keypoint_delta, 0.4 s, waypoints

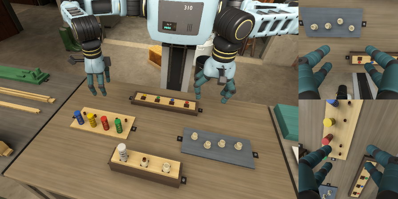R -190 417 513, 0 100 0, 0 0 100, 61, tips 19 -37 131, 19 40 131, -19 40 131, -19 -40 131. L 198 374 414, 0 100 0, -97 0 25, 62, tips 19 38 131, 19 -40 132, -19 -40 132, -19 40 132. Base. Camera 598, -1 69 72, 100 1 0

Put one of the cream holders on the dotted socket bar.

R459513510521500526478501471t500512500i500489500m500489500r500511500 L489557497518500495482500504t500491500i500511500m500511500r500489500 B500500500
